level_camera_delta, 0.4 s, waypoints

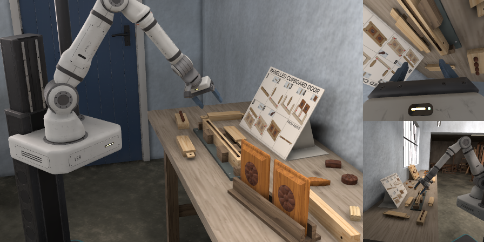R 108 581 1885, 52 79 32, -83 39 40, 82. Base. Camera 739, -1 33 94, 100 2 0

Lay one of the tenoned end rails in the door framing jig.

R563547582513556507500 B500500500
